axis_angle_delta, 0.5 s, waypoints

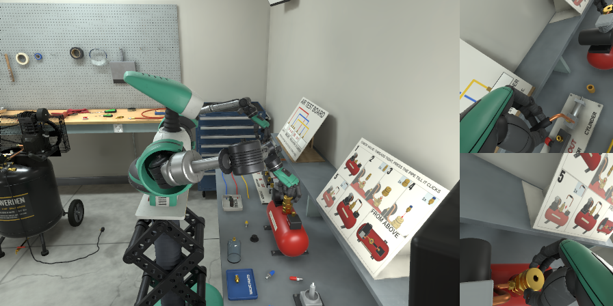R 486 -90 207, -1 1 -100, 84 -54 -1, 29, tips 15 23 124, 24 67 126, 5 67 125, -10 41 58, -21 41 53. L 442 351 302, 1 0 -100, -87 50 -1, 8, tips 15 -35 124, 25 -57 125, 6 -58 125, -10 -43 56, -22 -42 51. Base. Camera 184 -1119 818, 6 93 -37, 100 -6 0

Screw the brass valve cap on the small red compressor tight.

right position: 0.0 0.1 0.0; rotation: -0.01 0.01 -1.00 70.5; gripper: 1.4; thumb: 0.2 1.9 -0.5; index: -0.2 -1.1 -0.3; middle: 0.0 -0.9 -0.3; ring: -0.1 0.1 -0.2; little: 0.0 0.1 -0.2
left position: 0.0 -0.1 0.0; gripper: 0.0; thumb: 0.1 -1.2 -0.4; index: -0.2 0.6 -0.3; middle: 0.0 0.5 -0.2; ring: 0.0 0.0 0.0; little: 0.0 0.0 0.0
base: 0.0 0.0 0.0
